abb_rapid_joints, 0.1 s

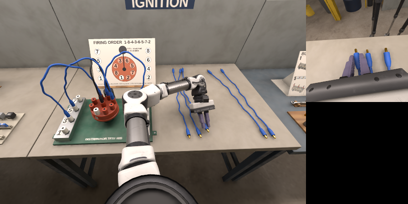R joints -14 80 97 74 -129 -96 -72, 628 -278 46, -74 -17 -65, -22 98 0, 15. Torso joints 662. Base. Head -2 47. Camera 250 -2 633, 68 -2 -73, -3 -100 0
MoveAbsJ [-14.3,79.9,96.9,74.2,-129.0,-95.8,-72.3], vmax, fine, tool0;
g_MoveTo 14.9;
Set_torso [661.6];
Set_base [0.0,0.0,0.0];
Set_head [-1.7,47.0];

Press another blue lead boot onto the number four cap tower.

MoveAbsJ [-19.0,87.0,95.9,84.6,-128.9,-94.0,-76.2], vmax, fine, tool0;
g_MoveTo 0.5;
Set_torso [660.2];
